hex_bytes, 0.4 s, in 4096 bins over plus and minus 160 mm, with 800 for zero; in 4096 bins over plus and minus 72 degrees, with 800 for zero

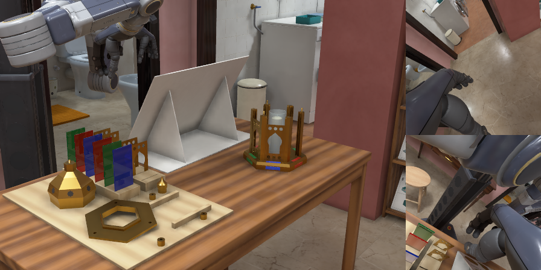R -242 273 1270, -8 99 7, -74 -10 66, 14, tips 14 32 125, 24 61 126, 6 61 125, -10 40 66, -21 39 59. L -224 382 2055, 0 100 0, -45 0 -89, 96, tips 15 12 123, 21 -106 124, 4 -106 125, -13 -107 122, -28 -104 102. Base. Camera 553, 0 33 94, 100 -1 0

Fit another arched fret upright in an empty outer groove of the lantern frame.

817771D8D800800800DB1800800800800800800800800800800800800800800800808800800800800800000800800800800800800800800800800800800800800800800800800
